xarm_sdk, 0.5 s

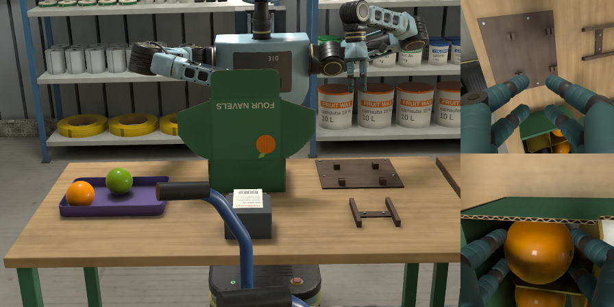R 378 -108 76, 2 -16 -99, 1 99 -16, 61, tips 19 -38 131, 19 40 131, -19 39 131, -19 -37 131. L 375 276 271, 24 3 -97, 96 -15 23, 16, tips 19 16 131, 19 -16 131, -19 -16 131, -19 16 131. Base. Camera 2220 -49 792, -93 -3 -36, -2 100 -3
right.set_servo_cartesian([378.3, -107.6, 75.9, -170.6, 1.1, 179.9])
right.set_gripper_position(467)
right.move_thumb(18.7, -37.8, 130.7)
right.move_index(18.6, 39.8, 131.0)
right.move_middle(-18.6, 39.2, 131.1)
right.move_ring(-18.6, -37.4, 131.0)
left.set_servo_cartesian([375.4, 275.9, 270.8, 166.5, -4.0, 82.0])
left.set_gripper_position(123)
left.move_thumb(18.6, 16.2, 131.3)
left.move_index(18.6, -16.1, 131.3)
left.move_middle(-18.6, -16.0, 131.0)
left.move_ring(-18.6, 16.2, 130.8)
base.move(0.0, 0.0, 0.0)

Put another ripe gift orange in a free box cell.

right.set_servo_cartesian([378.2, -108.0, 76.4, -170.7, 1.1, 179.9])
right.set_gripper_position(502)
right.move_thumb(18.7, -39.9, 130.6)
right.move_index(18.6, 42.1, 131.0)
right.move_middle(-18.6, 41.5, 131.0)
right.move_ring(-18.6, -39.5, 131.1)
left.set_servo_cartesian([375.4, 275.5, 270.9, 166.5, -4.0, 82.0])
left.set_gripper_position(125)
left.move_index(18.6, -15.8, 131.2)
left.move_middle(-18.6, -16.0, 130.9)
left.move_ring(-18.6, 16.9, 130.9)
